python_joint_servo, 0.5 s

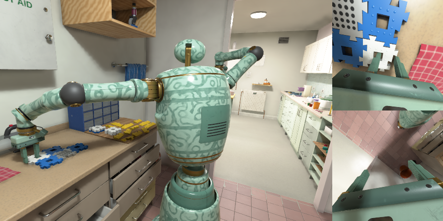R joints 35 137 -19 114 164 -99 33, 326 -467 328, 0 0 -100, 0 100 0, 110. L joints 90 98 -105 64 127 -79 20, 273 741 18, 0 0 -100, -58 81 0, 37. Torso joints 234. Base. Camera -662 593 445, 83 -50 -24, -51 -86 4
right.servo_j([0.618, 2.398, -0.340, 1.987, 2.862, -1.731, 0.581])
right.gripper.move(0.110)
left.servo_j([1.576, 1.716, -1.835, 1.113, 2.211, -1.376, 0.354])
left.gripper.move(0.037)
torso.move(0.234)
base.move(0.000, 0.000, 0.000)

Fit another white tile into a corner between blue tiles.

left.servo_j([1.580, 1.728, -1.807, 1.123, 2.205, -1.410, 0.371])
